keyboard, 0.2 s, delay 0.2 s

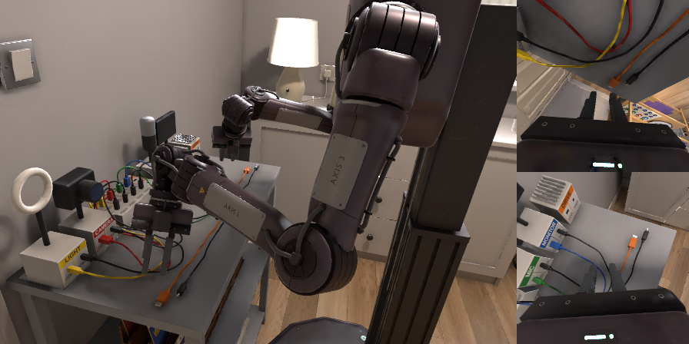R -74 470 1021, -16 86 48, 97 6 22, 24. L -180 497 545, -11 86 -50, 98 19 10, 24. Base. Camera 567, 2 45 89, 100 -5 0

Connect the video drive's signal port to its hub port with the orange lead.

R> d24 f18 w34 k2 e10 l1 L> d5 f9 s3 k6 e7 l4
